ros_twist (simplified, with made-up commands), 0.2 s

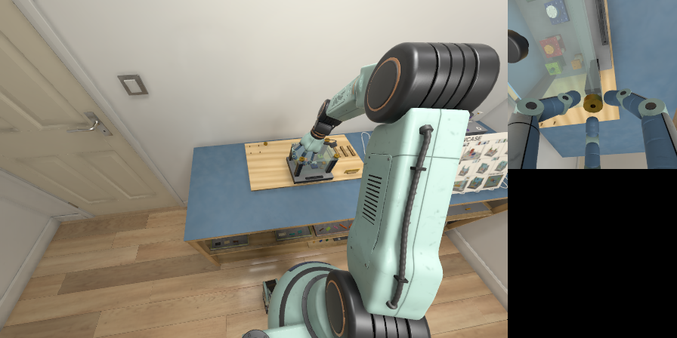R 518 -84 173, 6 17 -98, -75 66 7, 35, tips 0 -25 146, 22 12 146, -22 13 147. Base. Head -7 53. Camera 41 200 764, 60 -8 -80, -13 -99 0

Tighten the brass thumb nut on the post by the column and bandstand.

twist: {linear: {x: -0.003, y: -0.006, z: 0.000}, angular: {x: -0.29, y: 0.08, z: 0.50}}
gripper: {position: 0.035}
thumb: {thumb_x: 0.000, thumb_y: 0.000, thumb_z: 0.000}
index: {index_x: 0.000, index_y: 0.000, index_z: 0.000}
middle: {middle_x: 0.000, middle_y: 0.000, middle_z: 0.000}
cmd_vel: {linear: {x: 0.000, y: 0.000}, angular: {z: 0.00}}
head: {pan: 0.00, tilt: 0.00}
